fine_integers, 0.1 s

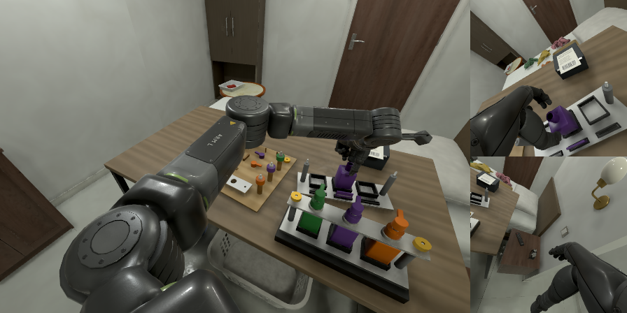R 365 -335 1190, 0 0 -100, 100 0 0, 96, tips 15 -12 123, 21 106 124, 4 106 125, -13 107 122, -28 104 102. L 638 249 970, 0 0 -100, -77 -64 0, 57, tips 15 -11 124, 23 -83 125, 6 -83 125, -10 -40 66, -22 -39 60. Base. Head 54 37. Camera 62 69 1398, 44 65 -62, 81 -59 -3
36521,-33533,119023,-22189,-22181,5,9600,1496,-1206,12306,2111,10565,12424,395,10633,12532,-1254,10669,12163,-2815,10436,10223,63838,24908,96992,-28443,13279,78,5729,1503,-1062,12434,2338,-8319,12510,636,-8263,12484,-1003,-4030,6570,-2167,-3923,5956,0,0,0,9423,6475

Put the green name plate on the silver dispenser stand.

36538,-33611,118992,-22188,-22180,3,9600,1492,-1200,12307,2112,10562,12425,393,10631,12533,-1256,10665,12164,-2816,10434,10224,62420,26759,100994,-28260,13647,101,3876,1503,-2162,12434,2338,-7119,12510,636,-7163,12484,-1007,-4047,6577,-2098,-3890,5914,-18,-1,0,9418,6475
